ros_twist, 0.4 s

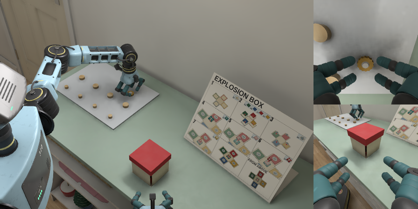R 436 41 95, -6 90 -42, 100 6 0, 68, tips 19 -42 127, 19 42 127, -19 42 127, -19 -42 127. L 320 653 15, 0 0 -100, 65 76 0, 34, tips 19 25 109, 19 -25 109, -19 -25 109, -19 24 109. Base. Camera 462 -608 1121, -1 73 -68, 100 2 0

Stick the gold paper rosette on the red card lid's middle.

right_twist: {linear: {x: -0.001, y: 0.000, z: 0.000}, angular: {x: 0.00, y: 0.00, z: 0.00}}
right_gripper: {position: 0.067}
right_thumb: {thumb_x: 0.000, thumb_y: 0.000, thumb_z: 0.000}
right_index: {index_x: 0.000, index_y: 0.000, index_z: 0.000}
right_middle: {middle_x: 0.000, middle_y: 0.000, middle_z: 0.000}
right_ring: {ring_x: 0.000, ring_y: 0.000, ring_z: 0.000}
left_twist: {linear: {x: 0.001, y: 0.000, z: -0.026}, angular: {x: 0.00, y: 0.00, z: 0.00}}
left_gripper: {position: 0.034}
left_thumb: {thumb_x: 0.000, thumb_y: 0.000, thumb_z: 0.000}
left_index: {index_x: 0.000, index_y: 0.000, index_z: 0.000}
left_middle: {middle_x: 0.000, middle_y: 0.000, middle_z: 0.000}
left_ring: {ring_x: 0.000, ring_y: 0.000, ring_z: 0.000}
cmd_vel: {linear: {x: 0.000, y: 0.000}, angular: {z: 0.000}}
